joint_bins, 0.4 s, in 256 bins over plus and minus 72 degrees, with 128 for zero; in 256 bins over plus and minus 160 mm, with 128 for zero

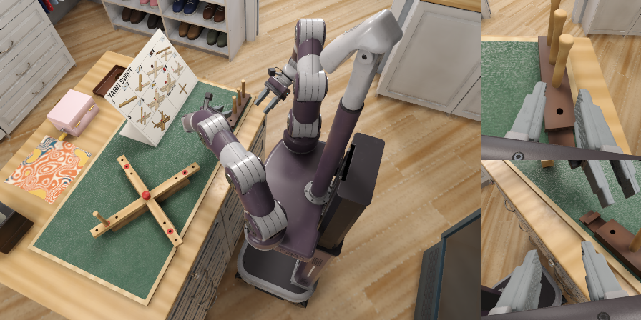R joints 69 7 44 108 -138 -69 -162, 258 -310 151, 40 70 -58, 87 -50 -1, 46. L joints -34 40 35 63 -101 -53 -129, 405 -260 113, -21 -81 -55, -97 25 0, 34. Torso joints 765. Base. Camera -36 528 1214, 22 -46 -86, -92 -39 -3

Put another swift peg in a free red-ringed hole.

128 128 128 128 128 128 128 125 125 133 125 123 126 128 132 93 128 128 128 128
